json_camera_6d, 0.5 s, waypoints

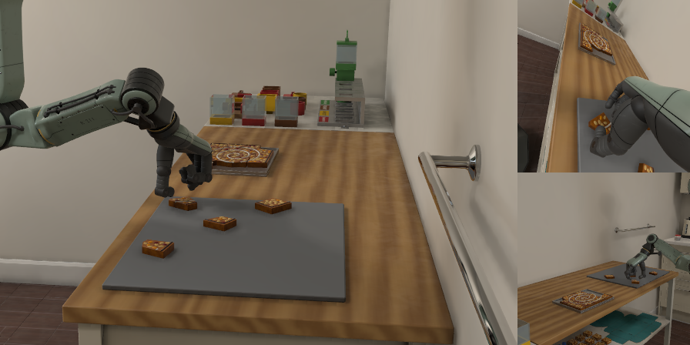R -157 45 1649, -2 96 27, 62 -20 76, 27, tips 22 24 129, 22 89 131, 8 52 90, -13 49 80. Base. Camera 513, 1 -96 -26
{"arm": {"position": [-0.157, 0.045, 1.649], "rotation": [-0.788, -0.176, 0.590, 0.616, -0.199, 0.762], "gripper": 0.027, "thumb": [0.022, 0.024, 0.129], "index": [0.022, 0.089, 0.131], "middle": [0.008, 0.052, 0.090], "ring": [-0.013, 0.049, 0.080]}, "base": [0.000, 0.000, 0.000]}

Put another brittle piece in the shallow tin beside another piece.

{"arm": {"position": [-0.158, 0.057, 1.652], "rotation": [-0.788, -0.176, 0.590, 0.616, -0.199, 0.762], "gripper": 0.027, "thumb": [0.022, 0.025, 0.129], "index": [0.022, 0.089, 0.131], "middle": [0.008, 0.052, 0.089], "ring": [-0.013, 0.049, 0.080]}, "base": [0.000, 0.000, 0.001]}
